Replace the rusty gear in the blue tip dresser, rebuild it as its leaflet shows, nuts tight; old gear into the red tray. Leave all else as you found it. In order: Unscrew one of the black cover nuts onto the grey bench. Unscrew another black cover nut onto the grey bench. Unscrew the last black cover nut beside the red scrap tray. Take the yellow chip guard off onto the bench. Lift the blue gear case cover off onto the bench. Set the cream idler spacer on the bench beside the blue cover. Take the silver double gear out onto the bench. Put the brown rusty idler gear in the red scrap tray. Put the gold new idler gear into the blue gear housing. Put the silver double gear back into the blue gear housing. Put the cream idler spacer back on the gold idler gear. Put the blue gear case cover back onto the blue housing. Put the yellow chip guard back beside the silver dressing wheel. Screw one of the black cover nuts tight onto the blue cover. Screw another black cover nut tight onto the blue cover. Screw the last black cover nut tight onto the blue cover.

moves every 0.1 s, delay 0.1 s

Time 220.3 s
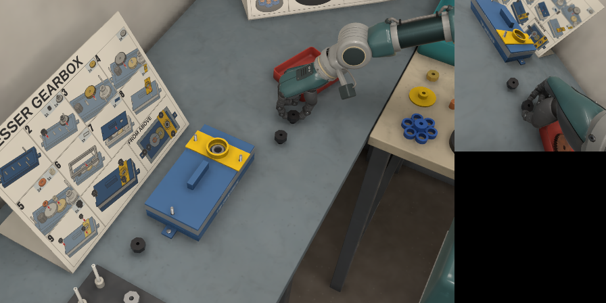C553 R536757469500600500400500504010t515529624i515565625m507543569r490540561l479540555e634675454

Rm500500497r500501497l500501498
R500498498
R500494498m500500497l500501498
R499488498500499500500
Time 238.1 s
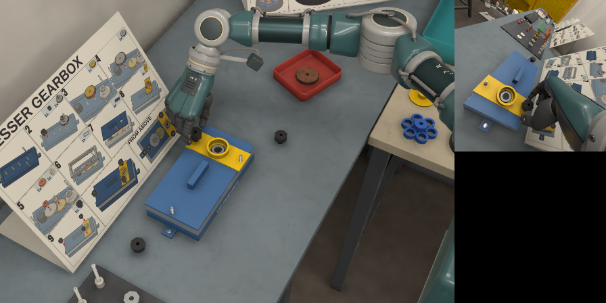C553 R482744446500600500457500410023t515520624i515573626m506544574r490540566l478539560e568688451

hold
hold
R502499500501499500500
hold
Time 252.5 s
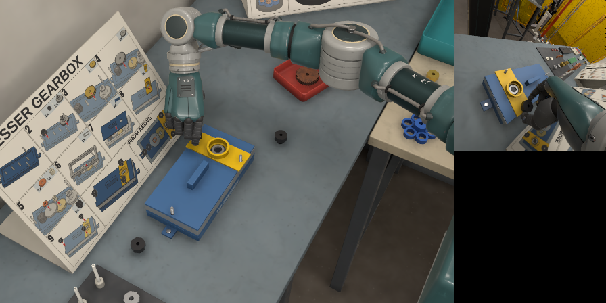C553 R482744446500600500503500400016t515524624i515568625m507543574r490540566l479539560e553686442

R501499498500507500500t500503500i500495500e505498505
R501499499500513500500t500501500i500498499
R501499499501523500500t501507499i501492498m500500499r500500498l500500499
R501499499501539500500t502514496i502486495m500500497r500500497l501500497
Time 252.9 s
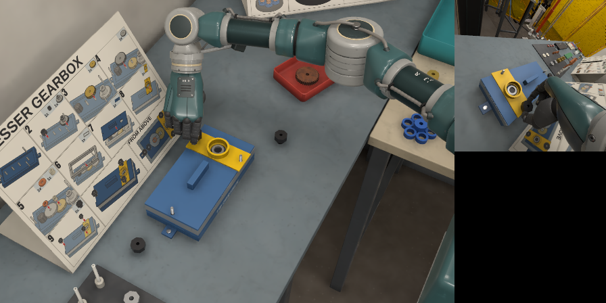C553 R482744446500600500492500400013t514526624i515565626m507543574r490540566l479539560e556686445

R501499500500551500500t502516496i503484495e552500526
R501499500500554500500t502517496i503483495m500500497r500500497
R501499499500552500500m500500497r500500497l500500498e541488516
R501499499500546501500t503515496m500500497l500500498
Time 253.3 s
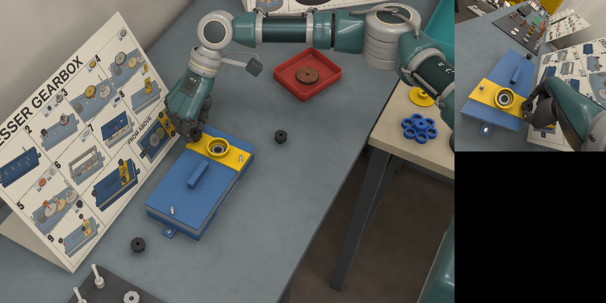C553 R482744446501600501432501426011t514528624i516564625m507544571r490540563l479539557e576686454

R501499499500540501500i502482494m500500497r500500497l500500498e519484507
R500500499501536500500m500500497r500500497l501501498
R500500499501535500500e503483502
R501499498501535500500m500500497r500501498l500501498
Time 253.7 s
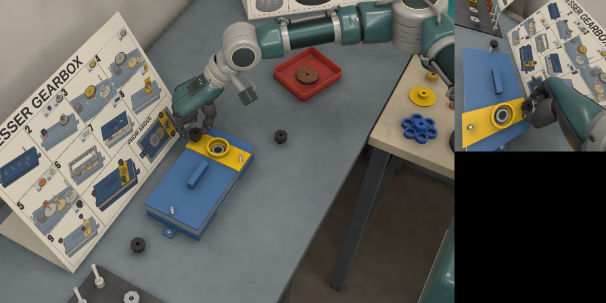C553 R482744446501600500402501479011t515528624i515564625m507544567r490540559l479540554e585679458

R501499498500535500500
R500500499500538500500
R500499499501542500500m500501498r499501499l500501499e483500496
R500499498501546500500
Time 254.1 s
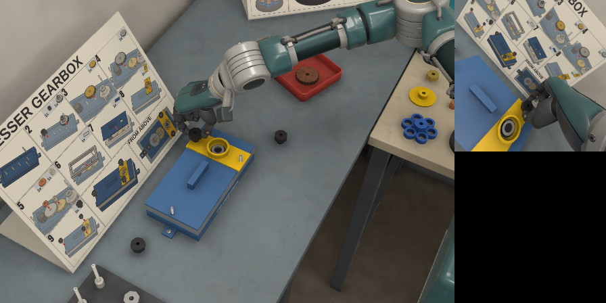C553 R482744446501600499405501530011t515527624i515564625m507544564r491540558l479541552e584676458

R500499498501551500500
R500499498500555500500t503516495i503483494r500501499l500500499e459504485
R500499498500556500500
R500499498500556499500
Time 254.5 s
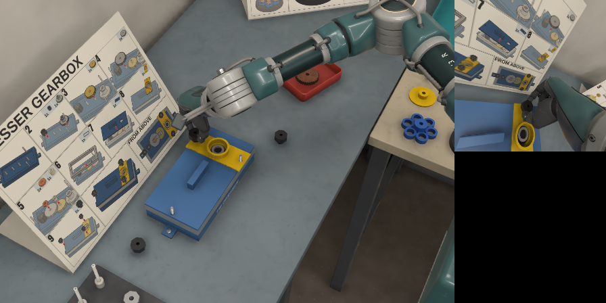C553 R482744446500600499449501586012t514527624i515564625m507545563r490541557l478542552e572677454

R500499497500556499500
R500499497500548498500i502485495r500501499e462510475
R500499497500527498500
R500499497
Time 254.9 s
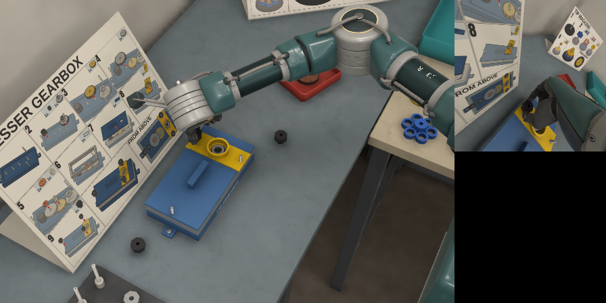C553 R482744446499600499524501597012t514527624i515563625m507545563r490542556l478541551e555681445

R500499497500501500500
hold
hold
R499499498500498500500t503510498i502490498
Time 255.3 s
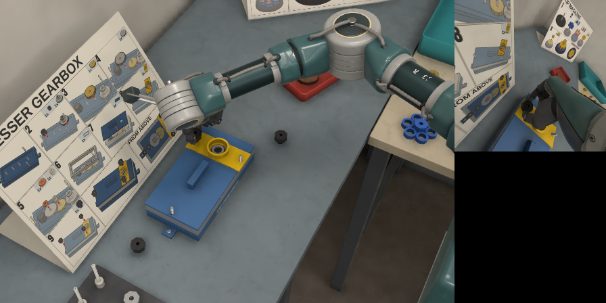C553 R482744446499600500532500595012t514527624i515564625m507545563r490543556l478542551e554681443

R499499498500495500500t500502500i500498500
R499499498500488500500t500499500i500501500
R500499498500479500500t500498500
R500499499500466500500t500497500i500501499e524492516
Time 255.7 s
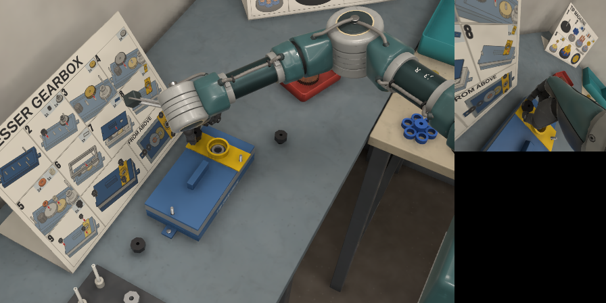C553 R482744446499600500519500598014t514526624i515566626m507545563r490543556l478542551e555681444

R501499499500454500500t500497500i500501500
R501499499500448500500t500495500i500506500m500499503r500499502l500499502e539491521
R501499499500447500500t501496500m500499506r500499503l500499503
R500500499500447500500r500498507l501497504
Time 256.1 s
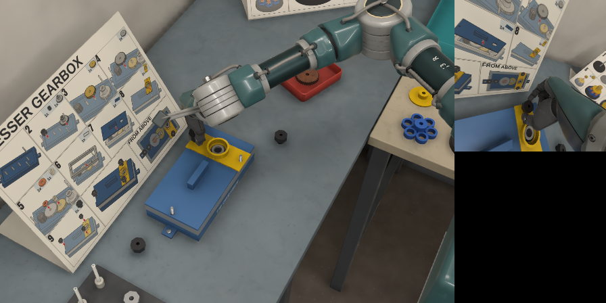C553 R482744446500600500454501589020t514522624i515570626m507544564r490542557l478541552e568677452

R500500499500448500500m499500506r500500505l501499505e535495512
R500499499500453500500m499500506r500499503
R501499499499458501500r500500502l500500503e517491505
R501500498499461500500r500500502
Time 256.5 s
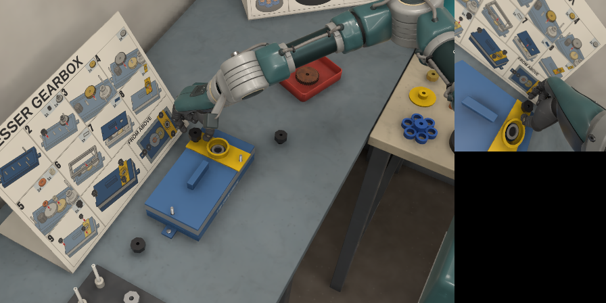C553 R482744445501600500407501536023t515520624i515573625m506543572r490541562l479539557e582675457

R500498500500464501500r500500502l500500502
R500499499499466501500m500500501r500500502
R500499499499467500500
R500499498500464500500r500500501e493525497
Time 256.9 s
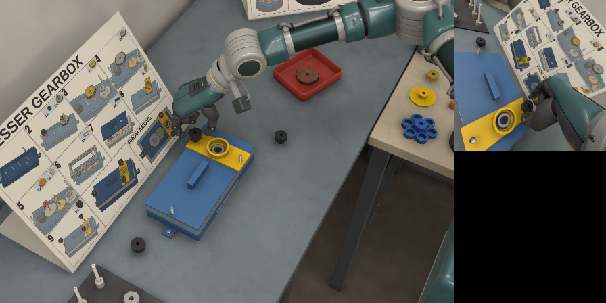C553 R482744446501600500401501484023t515520624i515573626m506543574r490541565l478539559e585674458

R500499498500462501500e488536494
R502500498499468501500
R501500499499483501500
hold
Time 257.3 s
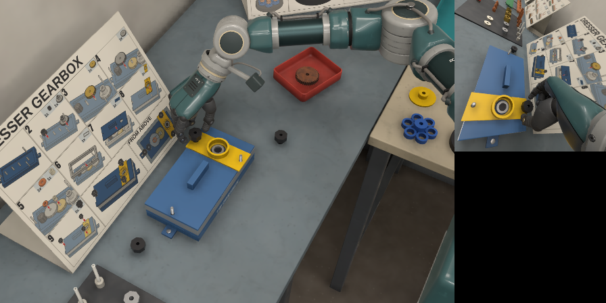C553 R482744445500600499419500441023t515520624i515573626m506543574r490541565l478539559e581685456

R501499498501499500500
hold
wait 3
R501500499
hold
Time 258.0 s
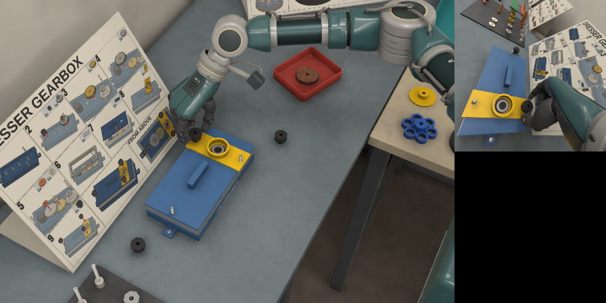C553 R482744446500600500420500439023t515520624i515573626m506543574r490541565l478539559e580685456

hold
R501499499
hold
Rt500501500i500497500
Rt500504500i500494500
hold
Rt500504501i500494500
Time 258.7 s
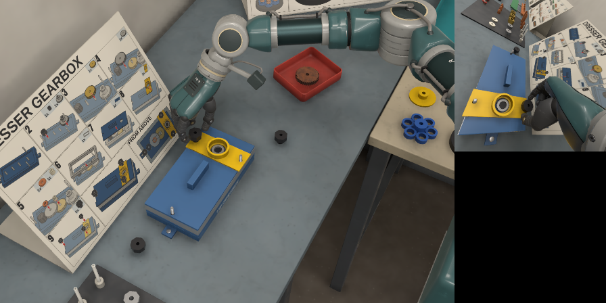C553 R482744446500600500420500439019t515523624i515570626m506543574r490541565l478539559e580685456

Rt500503501i500494500
R501499499500501499500t500504500i500494500
Rt500506500i500499500
R501500499500503500500t500506499
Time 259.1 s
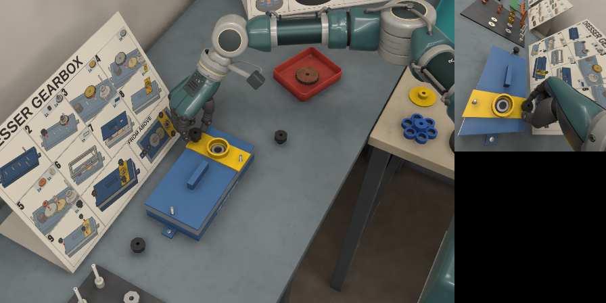C553 R482744446501600500420501440013t515526625i515566626m506543574r490541565l478539559e580685456

R501500499500505500500t501507498i502489497
R500500498500511500500t502524491i505470489m500500498r500500498l501500498
R500500498501517500500t505539482i508456477m500500497r500500497
R501499499501526500500t507545476i510454472m500500497l501500497
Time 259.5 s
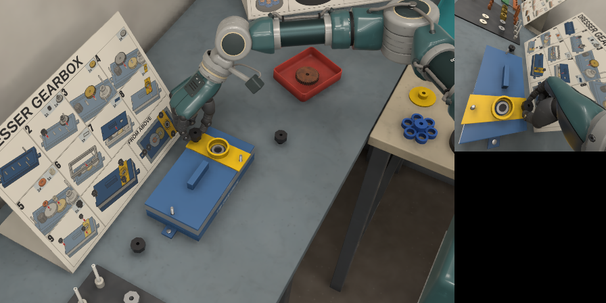C553 R482744446501600500413500450010t514528624i515564626m506543573r490541564l479539558e582685456

R501499500500532500500m500500497r500500497
R501499500500535500500m500500497r500500497l500500498
R500499500501537500500m500500497l500500498
R500500500501538500500m500500497r500500497l500501498
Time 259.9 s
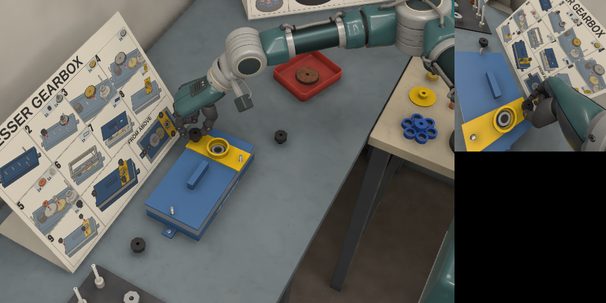C553 R483744445501600499400501494009t514531624i515565626m506544569r490541561l479539555e587681458

R499499500500537500500
R499499500500534500500t508543477i510453472m500500497r500501497l500501498
R500499500501530500500
R500499501501529500500t509543476m500500497l500501498
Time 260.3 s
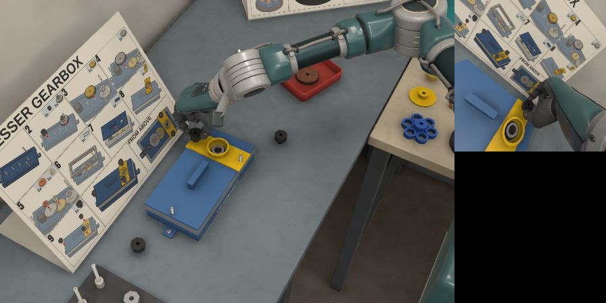C553 R483744445500600499410501543009t513530624i516565625m506544566r490541558l479541553e585681457

R500499501500529500500m500501498r499501499
R500499501500528500500
R500499501500528500500
R500499501500529499500t511543476i510454472m500501499r500501499
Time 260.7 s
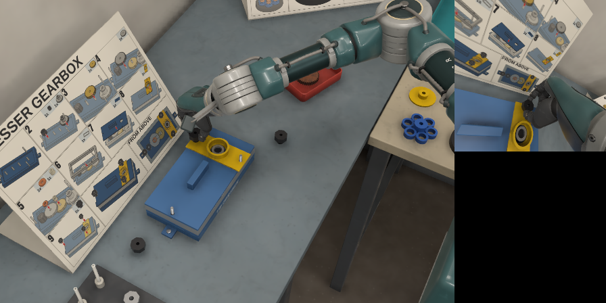C553 R482744445499600499434500575009t512530624i516564625m506544563r490542557l478541552e578683455

R501499501500529499500e477502491
R501499500500529499500
R501499500500527499500t514544476i509455473
R502499500500520499500
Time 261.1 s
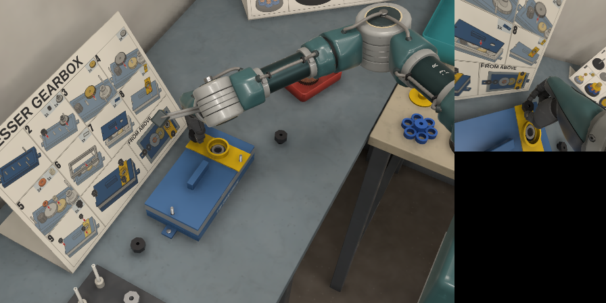C553 R482744445499600499470501595009t509530623i516564625m506545563r490543556l478541551e569685452

R502499500500513499500
R502499500500510499500t517544475
R502499500500510499500
R502499500500511499500t519544475
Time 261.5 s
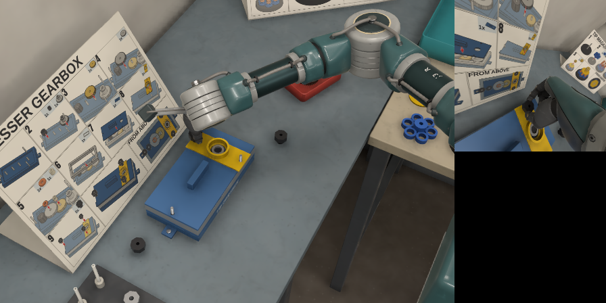C553 R482744445499600500488500599009t508530623i517564625m506545563r490543556l478541551e564686449

R502499500500511499500
R501499499500497500500
hold
R501499499
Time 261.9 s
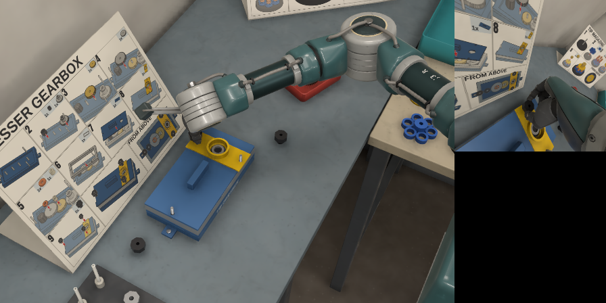C553 R482744445499600500491500600009t510530623i517564625m506545563r490543556l478541551e563687448

Rt518545475i509455474
hold
Rt513531487i504468486
Rt503508498i501492498
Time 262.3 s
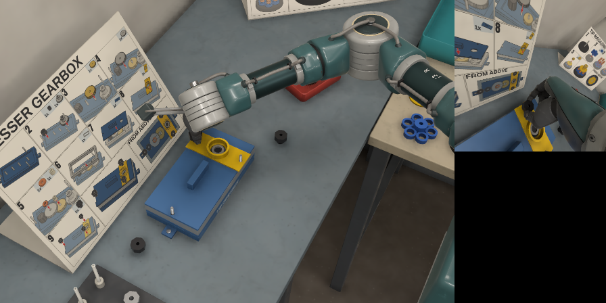C553 R482744445499600500490500600010t511530624i516564625m506545563r490543556l478541551e563687449

Rt500499500i500501500
Rt500499500i500502500
Rt501499500i500502500
Rt501499500i500502500
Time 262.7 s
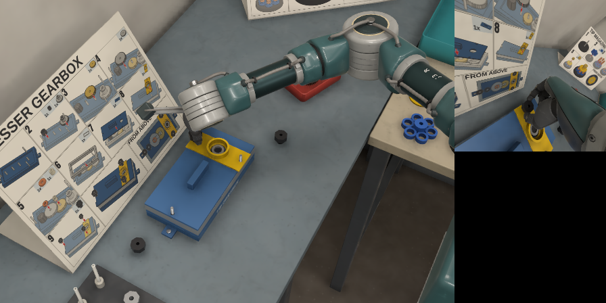C553 R482744446499600500491500600014t509527624i517566626m506545563r490543556l478541551e563687449

R500497498t503493500i500507500m500499503r500499502l500499502
R500489498t504491500i499509500m500499506r500497503l500499504
R503482499500496500500t504494500i499506500r500498506l500499503
R513481501500484500500t502499500i498501499m500500506r500499504l501498503
R523485504501471500500i499498500m500500505l501498503e543487521
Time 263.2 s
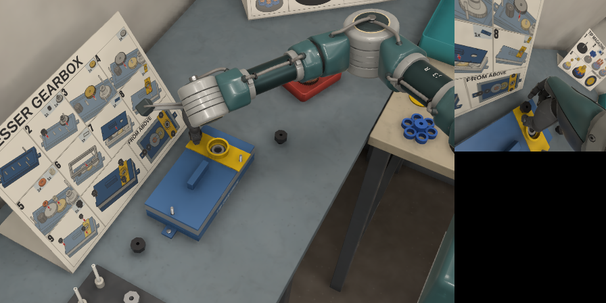C553 R482740445499600500489500599025t513519624i516575626m506544568r490540560l478540555e564685449

R531491506501461500500t501501501m500499505r500500502e559488523
R536496506500454500500r500500502e571490520
R540499506500448500500t501501500r500500502l500500502
R540499506500446500500r500500502e578488507
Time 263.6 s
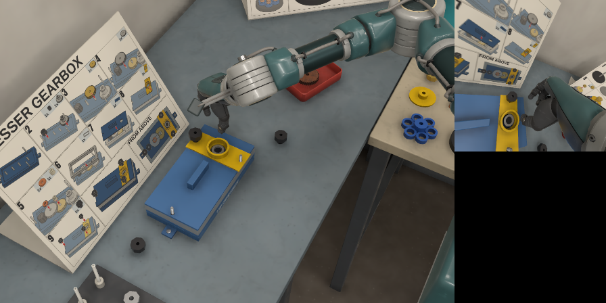C553 R494736448500600500440500580023t515520625i515573626m506543573r490540563l479538557e588680458

R535500505500453500500r500500502e560490500
R529500504500460500500r500500502l500501501e546494497
R527500504500463500500e535494496
R527500505499464500500
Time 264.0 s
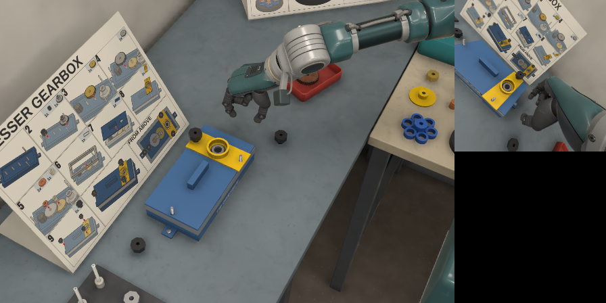C553 R510736450500600500403500523022t515521624i515573626m506543574r490540565l478539559e614676459

R526499504499465500500
R526500504500465500500
R527509504500463500500
R527519504499463500500
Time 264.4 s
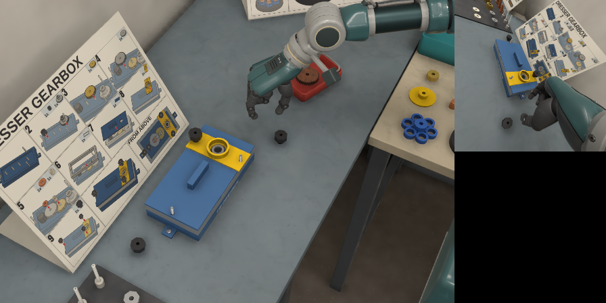C553 R521736453500600501404500471022t515521624i515573626m506543574r490540566l478539560e624676457

R518529502499475500500
R507534500500489500500
R501526498
R501514498
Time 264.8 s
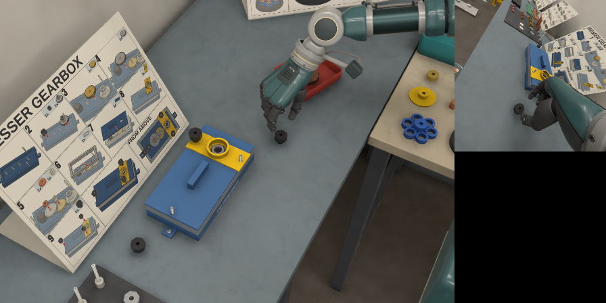C553 R529748454500600500421500439022t515521624i515573626m506543574r490540566l478539560e623679457

R501504499500500500500
R501501499
hold
hold
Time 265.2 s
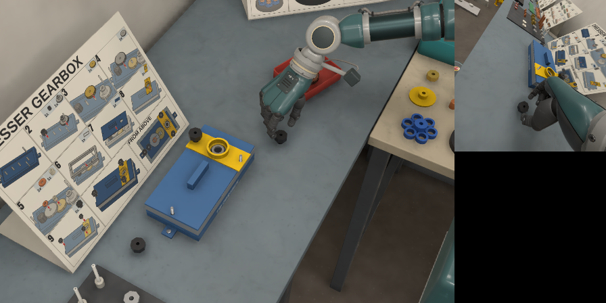C553 R529752454500600500421500439022t515521624i515573626m506543574r490540566l478539560e623680457

hold
hold
R500499498
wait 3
R499504498500501500500
R499510497
R499513497500501500500
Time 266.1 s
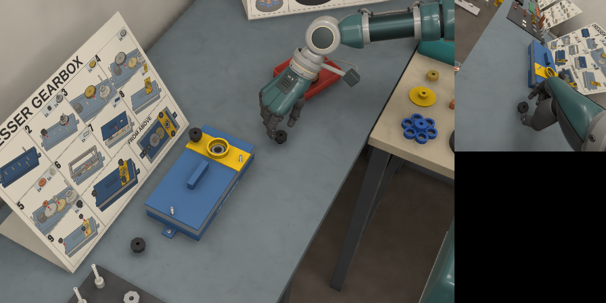C553 R528752454500600500421500439022t515521624i515573626m506543574r490540566l478539560e622680458

R500511498
R501507499
hold
R500499499
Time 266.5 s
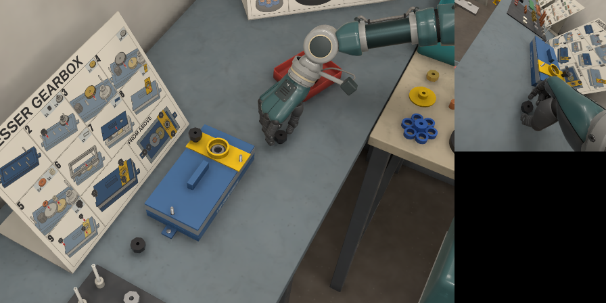C553 R528757454500600500420500440022t515521624i515573626m506543574r490540566l478539560e621681458

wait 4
Rt500504500i500494499
hold
Rt500504500i500495500
Rt500504500i500497500
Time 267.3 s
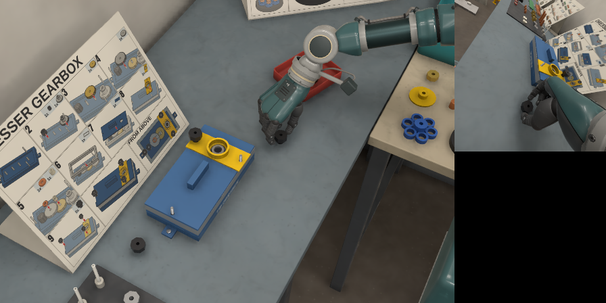C553 R528757454500600500420500440017t515524624i515569625m506543574r490540566l478539560e621681458

Ri500496500
Rt500504500i500495500
Rt499500500i499500500
Rt500506498i500494498m500500499r500500499l501500499
Rt501513496i502488496m500500497r500500497l501500497
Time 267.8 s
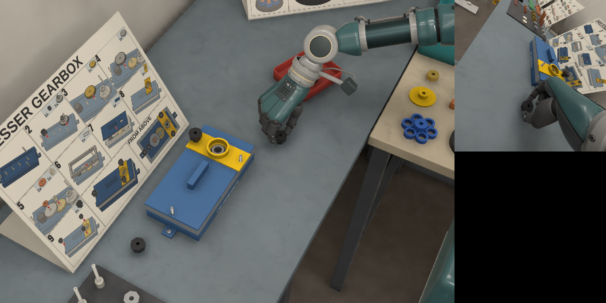C553 R528757454500600500420500440013t515526624i515566626m506543574r490540566l478539560e621681458

Rt502517495i503484495
Rm500500497r500500497l501500497
Rm500500497r500500497l501500498
Rm500500497r500500497l501500498
